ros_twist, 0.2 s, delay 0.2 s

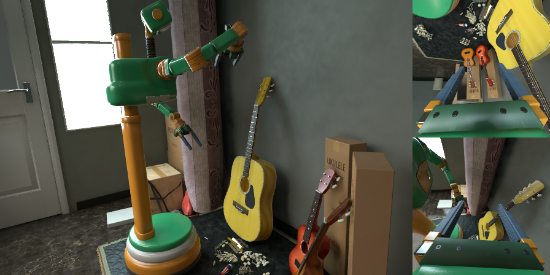R 322 -251 1055, 26 86 -44, 96 -27 4, 80. L 274 46 615, 25 -61 -75, 92 39 -1, 80. Camera -372 -1288 957, 47 86 -19, 87 -49 -7

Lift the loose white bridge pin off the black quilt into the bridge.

right_twist: {linear: {x: 0.001, y: -0.004, z: -0.086}, angular: {x: 0.00, y: 0.00, z: 0.00}}
right_gripper: {position: 0.080}
left_twist: {linear: {x: -0.001, y: 0.002, z: -0.086}, angular: {x: 0.00, y: 0.00, z: 0.00}}
left_gripper: {position: 0.080}
